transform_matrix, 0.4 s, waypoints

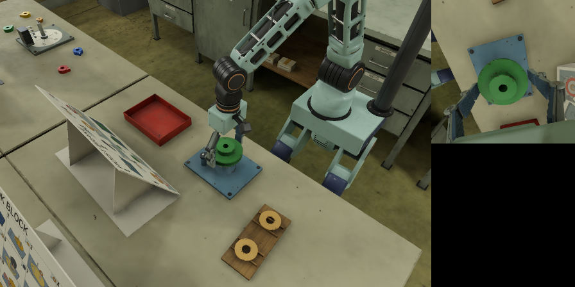R 437 -121 86, 1 0 -100, 100 1 1, 113. Base. Camera 933 298 835, -49 -46 -74, -68 73 0
matrix: -0.014 1.000 0.011 0.437 1.000 0.014 -0.003 -0.121 -0.003 0.011 -1.000 0.086; gripper: 0.113
base: 0.000 0.000 0.000

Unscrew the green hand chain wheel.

matrix: 0.739 0.673 0.012 0.436 0.673 -0.739 -0.003 -0.120 0.007 0.010 -1.000 0.086
